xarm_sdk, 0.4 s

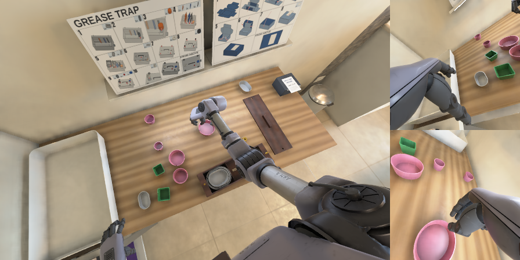R 535 -254 877, -8 -9 -99, 64 76 -12, 14, tips 14 32 125, 22 61 125, 5 61 125, -11 40 66, -27 38 59. L 224 271 1000, 12 0 -99, -99 0 -12, 96, tips 15 12 123, 26 -105 124, 5 -106 125, -16 -106 122, -40 -102 103. Base. Head -31 68. Camera 209 -30 1731, 33 -20 -92, -52 -85 0
right.set_servo_cartesian([534.6, -254.0, 877.1, -173.0, -0.1, 140.1])
right.set_gripper_position(127)
right.move_thumb(14.5, 32.0, 124.7)
right.move_index(21.7, 61.2, 125.5)
right.move_middle(5.0, 61.4, 125.2)
right.move_ring(-11.3, 40.2, 65.6)
right.move_little(-27.1, 37.9, 59.5)
left.set_servo_cartesian([223.7, 271.0, 1000.2, -172.9, 0.1, -90.1])
left.set_gripper_position(850)
left.move_thumb(15.0, 12.0, 123.1)
left.move_index(25.9, -105.4, 124.4)
left.move_middle(5.0, -106.2, 125.3)
left.move_ring(-16.1, -106.3, 121.7)
left.move_little(-39.7, -102.0, 103.2)
base.move(0.0, 0.0, 0.0)
head.move(-31.4, 67.6)

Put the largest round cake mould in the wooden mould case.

right.set_servo_cartesian([533.1, -254.8, 858.6, -173.0, 0.0, 140.2])
right.set_gripper_position(123)
right.move_thumb(14.6, 32.0, 124.8)
right.move_index(22.0, 61.5, 125.1)
right.move_middle(5.0, 60.9, 125.4)
right.move_ring(-11.5, 40.2, 65.7)
right.move_little(-27.4, 38.0, 58.9)
left.set_servo_cartesian([224.1, 271.0, 1000.5, -172.9, 0.1, -90.1])
head.move(-31.2, 67.6)
